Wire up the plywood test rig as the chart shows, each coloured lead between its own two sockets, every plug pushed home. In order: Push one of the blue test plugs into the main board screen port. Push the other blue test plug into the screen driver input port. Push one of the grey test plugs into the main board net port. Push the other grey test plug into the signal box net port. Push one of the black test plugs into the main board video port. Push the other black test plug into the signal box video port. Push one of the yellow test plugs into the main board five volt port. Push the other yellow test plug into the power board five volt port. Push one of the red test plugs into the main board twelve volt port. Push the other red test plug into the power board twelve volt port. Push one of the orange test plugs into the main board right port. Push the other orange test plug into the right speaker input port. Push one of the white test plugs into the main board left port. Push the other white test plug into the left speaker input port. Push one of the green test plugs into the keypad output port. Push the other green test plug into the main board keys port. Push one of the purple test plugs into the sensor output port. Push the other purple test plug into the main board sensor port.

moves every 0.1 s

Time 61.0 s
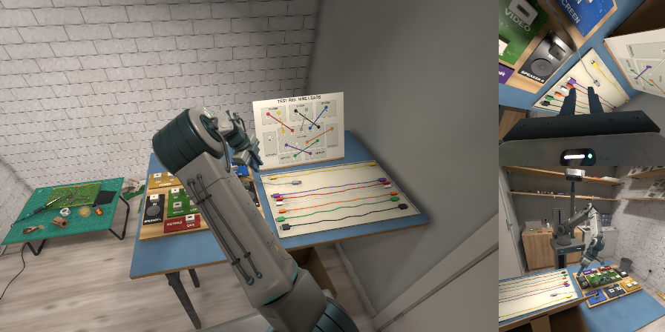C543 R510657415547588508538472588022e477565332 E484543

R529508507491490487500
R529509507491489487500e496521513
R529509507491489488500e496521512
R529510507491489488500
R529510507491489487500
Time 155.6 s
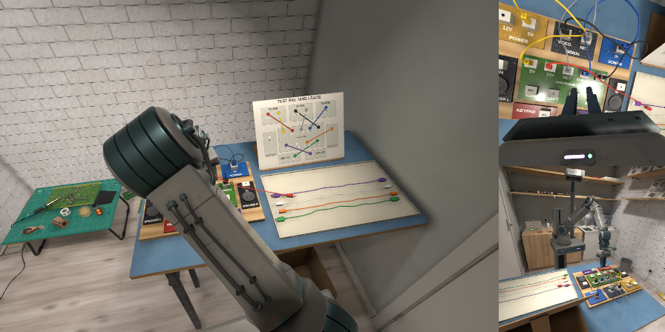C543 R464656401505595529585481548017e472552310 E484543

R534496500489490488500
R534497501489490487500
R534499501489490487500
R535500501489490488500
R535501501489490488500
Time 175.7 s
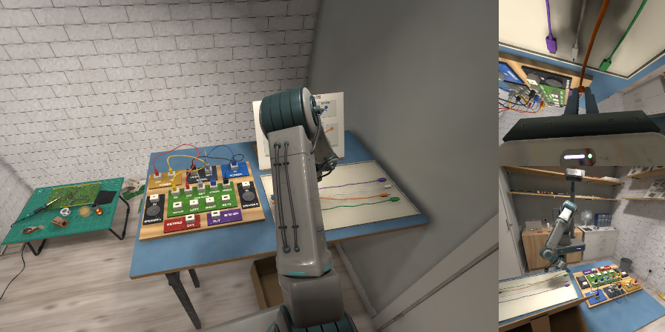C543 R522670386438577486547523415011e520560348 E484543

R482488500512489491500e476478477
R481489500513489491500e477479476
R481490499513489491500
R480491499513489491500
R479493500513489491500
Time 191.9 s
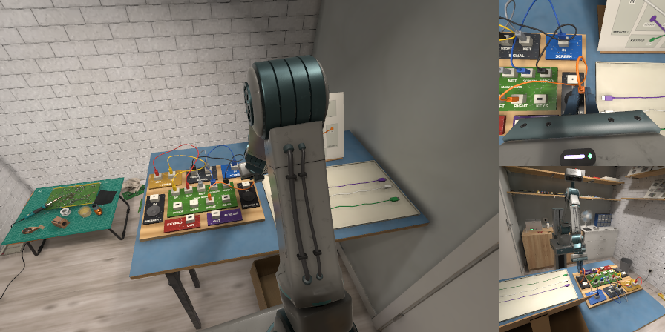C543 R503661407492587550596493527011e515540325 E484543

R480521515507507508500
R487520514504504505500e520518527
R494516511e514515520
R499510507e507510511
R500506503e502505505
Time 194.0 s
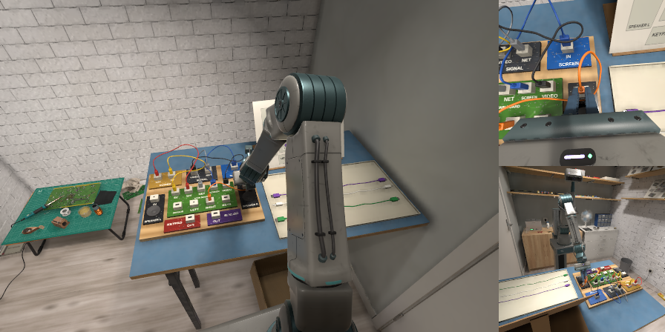C543 R497674414487582556598501521011e527551341 E484543

R500508500
R500510500
R500511500
R500511500
R500509500
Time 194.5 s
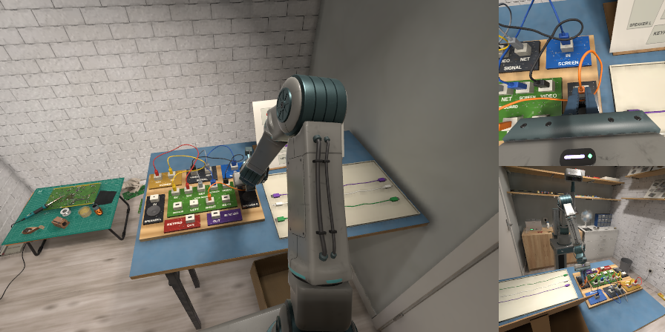C543 R497675414487582556598500521011e528552342 E484543

hold
R500507500
R500505500
R499502500
hold
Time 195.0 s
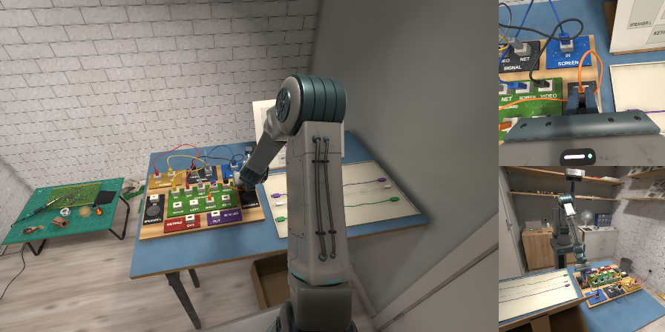C543 R497675414488582556598500521011e527552341 E484543

R500501500
hold
hold
R500501500499500500510
hold
hold
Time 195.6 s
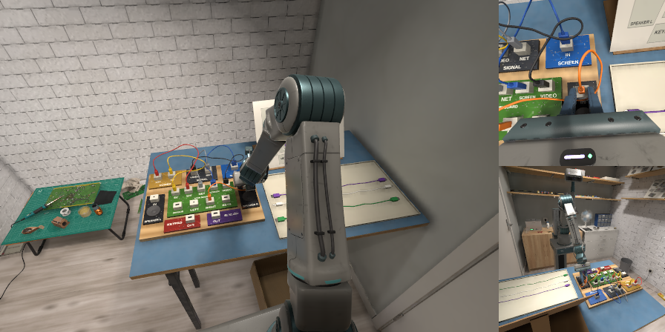C543 R497676414487583555598501521021e527552341 E484543

hold
R500495498499501501500
R501486495496504503500
R502476491492507505500
R503469489489509507500
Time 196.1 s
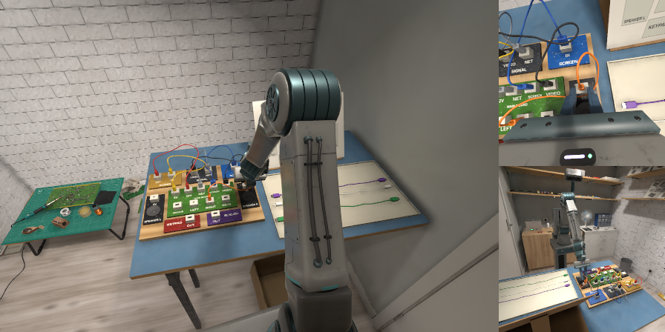C543 R497669411487586549599507514021e523547336 E484543

R504469489488510508496
R508474490488511508500
R512480492488511508500
R515486493487511508500
R516490493487511508500
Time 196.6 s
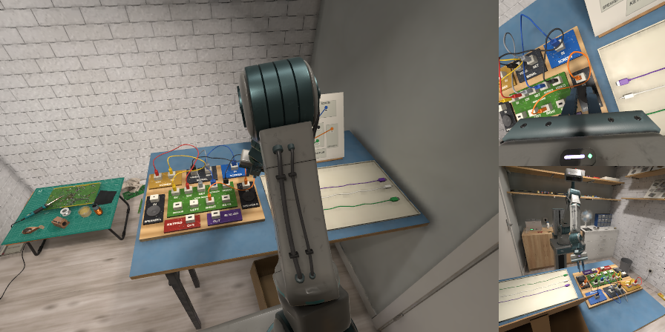C543 R503657406481593532597522492017e511541325 E484543

R516493493487511508500
R516494494487511508500
R516495494487511508500
R516497495488511509500
R516498495488511509500
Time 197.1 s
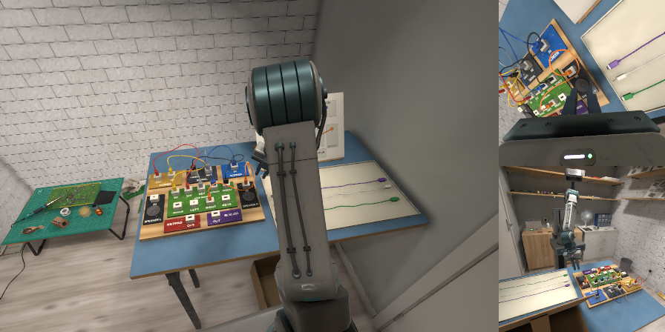C543 R511655403472595515589532466017e514542328 E484543

R515500495487511508500
R514502495487510508500
R514504495488510509500
R515505496488511509500
R514506496487511508500
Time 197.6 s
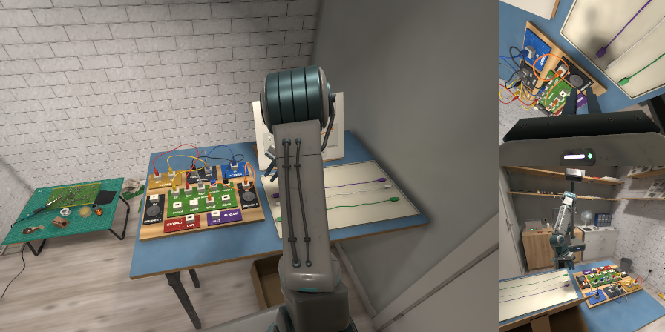C543 R519656401459591500575534443017e520547335 E484543

R512507496487511508500
R512508496488511508500
R513509496488511509500
R512510496488510509500
R512511497488510508500
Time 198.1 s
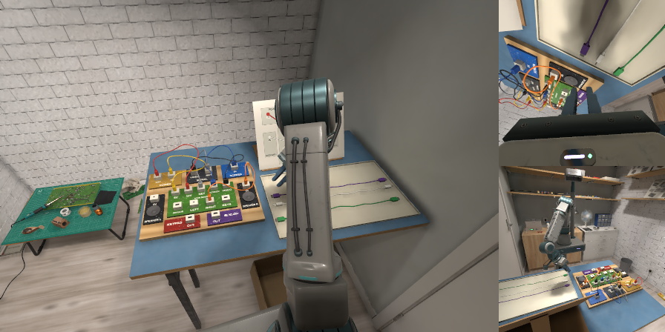C543 R525661399445582489557528423017e527555344 E484543

R511511497487511508500
R511511497487511508500
R512512497488511509500
R512513497488511509500
R510515497488511508500
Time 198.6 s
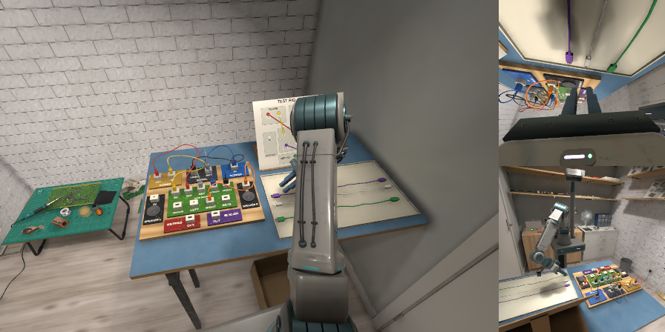C543 R531667398430570484537515408017e536565352 E484543

R509518497488510508500
R507522498489510508500
R505525498490509507500
R500524498492507505500e507525511
R497520498495504503500
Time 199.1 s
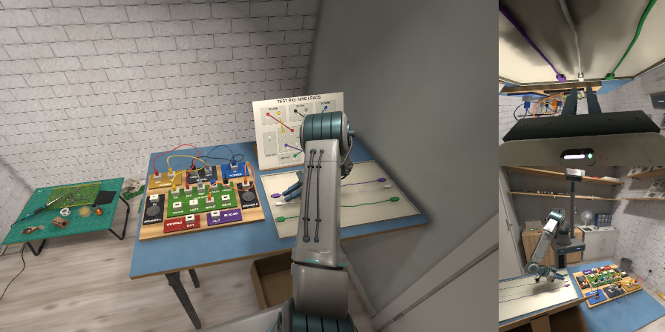C543 R534678396420558483521501402017e544579359 E484543

R497514500
R499508500
R500504500500501500500
hold
hold
hold
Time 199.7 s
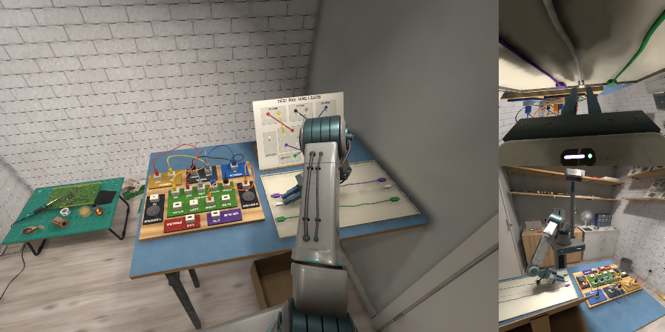C543 R533682396420557484520500402017e544582360 E484543

R498500500
R497501499
R495502499
R495502499
R495502499
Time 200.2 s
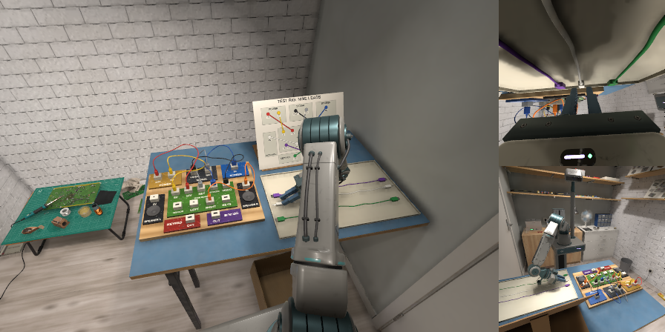C543 R531682396420557484520500402017e543582360 E484543

R496503499
R496503499
R496503499
R496503499
R497504499
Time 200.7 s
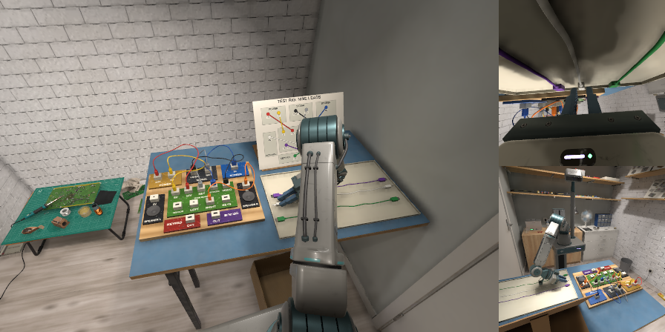C543 R529684396420557484520500402017e542582360 E484543

R498505500
R499505500
R500505500
R500505500
R500500500
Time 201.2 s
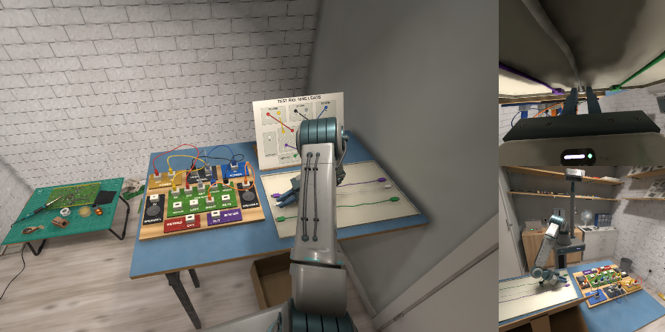C543 R529686396419557484520501402017e543584361 E484543

hold
hold
hold
hold
hold
R500500500500500500483
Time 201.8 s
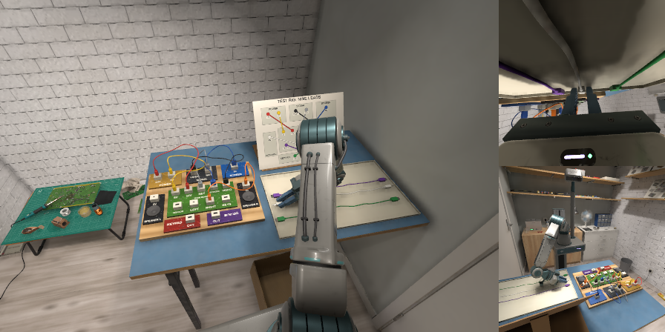C543 R529686396420557484520500402017e542584361 E484543

hold
R500500500
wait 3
R500489500502498499500
R498477499504496497500
R493468498508493494500
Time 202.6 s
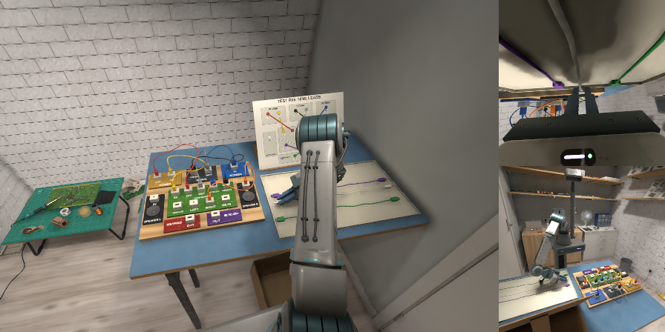C543 R528681395421559484522503403011e541579359 E484543

R486467496511490492500
R481470496512489491500
R479475495513489491500
R479479495513488492500
R478479495513488492500
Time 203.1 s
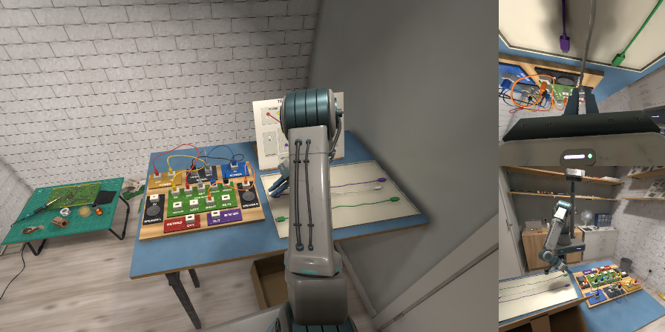C543 R519667393434574485542519411011e529560348 E484543

R478480496513488491500
R477480496513489491500
R477482496513489491500
R476484495513489491500
R475486495513489491500
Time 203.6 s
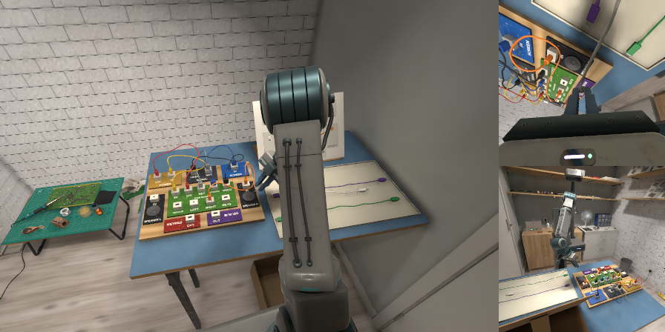C543 R507657390449586492563530428011e519546334 E484543

R474488496513489491500
R474490496513488491500
R473492496513488491500
R472494495513489491500
R471495495513489491500
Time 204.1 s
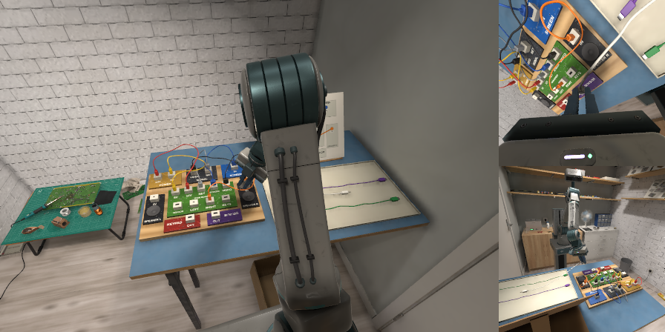C543 R493652388464593505580533451011e511538321 E484543

R470497495513489491500
R470499496513489491500
R470500496513489491500e483496482
R470501495513489491500e481497483
R470500495514489491500e481498484
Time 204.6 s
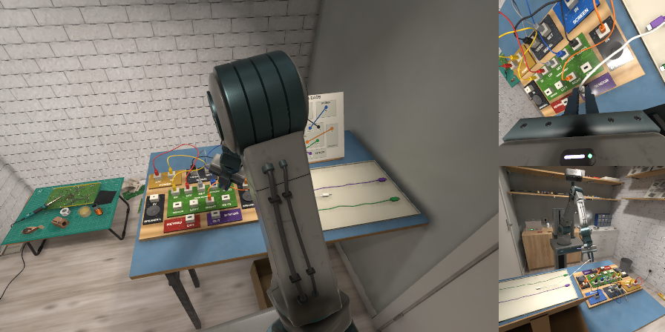C543 R478652385477595522593528476011e503535311 E484543

R469500496514488491500e480500484
R469500496513488492500e477502483
R468501496513489491500e473504482
R469501496513489491500e469506481
R469504496513489491500
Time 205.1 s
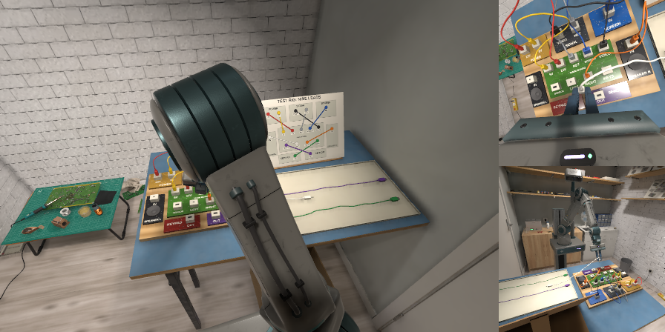C543 R461652383485590540599515502011e490536302 E484543

R470511499513489491500
R473520503513489492500
R481529509510492494500
R490533513507495496500
R496528514504497498500
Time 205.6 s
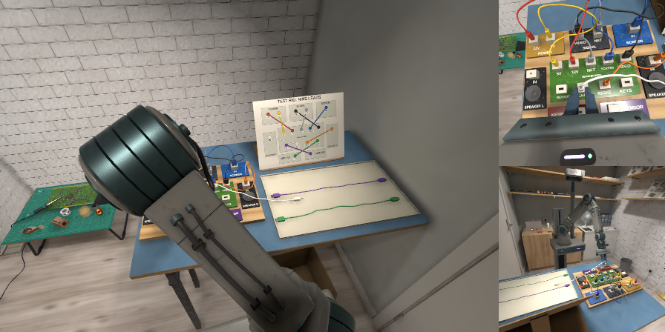C543 R450664386489583555598501519011e473547301 E484543

R498519511
R499510506
R500505502
R500501501
hold
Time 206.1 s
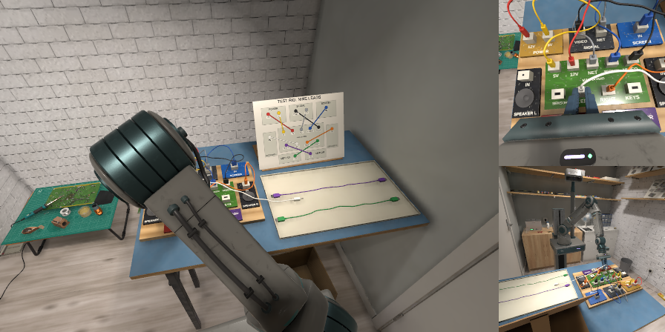C543 R449670389488582556598500520011e471551306 E484543

hold
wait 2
R500501500
R501503501499500500500
R501505501498500500500
R501505501
